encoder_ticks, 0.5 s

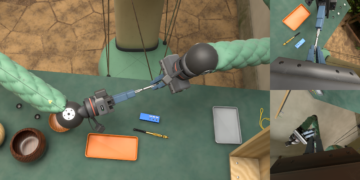R joints 55 52 -83 108 -17 54 18, 594 -64 978, -34 94 1, -55 -18 -81, 8. L joints 41 39 -52 127 -106 81 5, 568 17 991, -4 -55 -84, -91 -33 26, 8. Torso joints 764. Camera 987 -82 1840, -43 3 -90, 3 100 2
2671,2643,1107,3274,1859,2658,2258,8,2513,2493,1456,3498,839,2974,2107,8,764

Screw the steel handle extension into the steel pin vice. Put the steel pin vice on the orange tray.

2815,2641,922,3274,1994,2641,2882,5,2514,2493,1456,3499,838,2975,2110,0,764
